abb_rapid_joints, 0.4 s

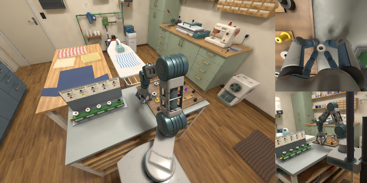R joints 44 -42 14 123 0 42 -48, 498 -129 38, 0 0 -100, 69 72 0, 37, tips 0 -28 157, 28 0 157, 0 28 156, -28 0 157. Torso joints 590. Base. Head -23 46. Camera 15 131 704, 64 -27 -72, -39 -92 0
MoveAbsJ [44.4,-41.9,14.4,123.4,-0.2,42.3,-48.4], vmax, fine, tool0;
g_MoveTo 36.6;
Set_thumb [0.0,-27.9,156.8];
Set_index [27.5,0.0,156.8];
Set_middle [0.0,27.7,156.4];
Set_ring [-27.9,0.0,156.6];
Set_torso [590.3];
Set_base [0.0,0.0,0.0];
Set_head [-22.9,45.8];

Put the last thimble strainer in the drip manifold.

MoveAbsJ [44.4,-41.9,14.7,123.6,-0.2,41.6,-48.4], vmax, fine, tool0;
g_MoveTo 17.0;
Set_thumb [0.0,-21.6,155.3];
Set_index [18.1,0.0,154.2];
Set_middle [0.0,19.4,153.8];
Set_ring [-19.1,0.0,154.1];
